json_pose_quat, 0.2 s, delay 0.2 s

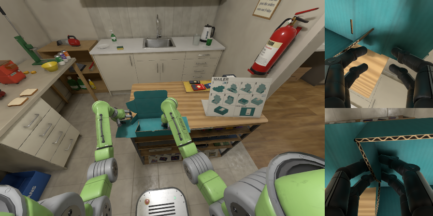R 538 -90 880, 17 -2 -98, 6 100 -1, 0, tips 18 -8 145, 18 6 145, -18 7 145, -18 -8 147. L 610 205 895, 35 -29 -89, -18 91 -37, 42, tips 18 29 146, 18 -29 147, -18 -29 147, -18 28 146. Base. Head -6 48. Camera 105 -8 1549, 67 -7 -74, -10 -99 0
{"right": {"position": [0.538, -0.090, 0.880], "rotation": [0.088, 0.028, 0.996, -0.007], "gripper": 0.000, "thumb": [0.018, -0.008, 0.145], "index": [0.018, 0.006, 0.145], "middle": [-0.018, 0.007, 0.145], "ring": [-0.018, -0.008, 0.147]}, "left": {"position": [0.610, 0.205, 0.895], "rotation": [0.161, -0.121, 0.964, -0.172], "gripper": 0.042, "thumb": [0.018, 0.029, 0.146], "index": [0.018, -0.029, 0.147], "middle": [-0.018, -0.029, 0.147], "ring": [-0.018, 0.028, 0.146]}, "base": [0.000, 0.000, 0.000], "head": [-0.100, 0.841]}

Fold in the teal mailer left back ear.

{"right": {"position": [0.537, -0.088, 0.859], "rotation": [0.090, 0.031, 0.995, -0.002], "thumb": [0.018, 0.002, 0.143], "index": [0.018, -0.006, 0.141], "middle": [-0.018, -0.004, 0.141], "ring": [-0.018, 0.005, 0.141]}, "left": {"position": [0.572, 0.164, 0.894], "rotation": [0.152, -0.013, 0.976, -0.158], "middle": [-0.018, -0.028, 0.147], "ring": [-0.018, 0.028, 0.147]}, "head": [-0.102, 0.841]}
